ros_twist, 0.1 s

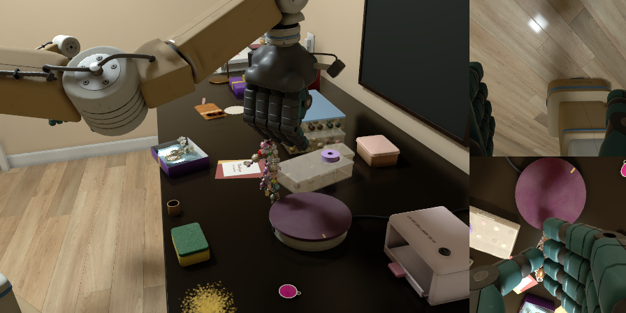R 499 -690 960, 6 1 -100, -99 11 -6, 0, tips 0 -19 177, 43 5 182, 14 5 182, -14 5 182, -43 5 182. L 643 242 772, -11 0 -99, 0 -100 0, 156, tips 0 97 180, 43 -93 183, 14 -93 183, -14 -93 183, -43 -93 183. Camera -147 -1031 1282, 72 52 -45, 56 -83 -6

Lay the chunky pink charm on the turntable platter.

right_twist: {linear: {x: -0.015, y: -0.084, z: -0.091}, angular: {x: -0.06, y: 0.05, z: 0.02}}
right_gripper: {position: 0.000}
right_thumb: {thumb_x: 0.000, thumb_y: 0.000, thumb_z: 0.000}
right_index: {index_x: 0.000, index_y: 0.000, index_z: 0.000}
right_middle: {middle_x: 0.000, middle_y: 0.000, middle_z: 0.000}
right_ring: {ring_x: 0.000, ring_y: 0.000, ring_z: 0.000}
right_little: {little_x: 0.000, little_y: 0.000, little_z: 0.000}
left_twist: {linear: {x: 0.000, y: 0.000, z: 0.000}, angular: {x: 0.00, y: 0.00, z: 0.00}}
left_gripper: {position: 0.156}
left_thumb: {thumb_x: 0.000, thumb_y: 0.000, thumb_z: 0.000}
left_index: {index_x: 0.000, index_y: 0.000, index_z: 0.000}
left_middle: {middle_x: 0.000, middle_y: 0.000, middle_z: 0.000}
left_ring: {ring_x: 0.000, ring_y: 0.000, ring_z: 0.000}
left_little: {little_x: 0.000, little_y: 0.000, little_z: 0.000}
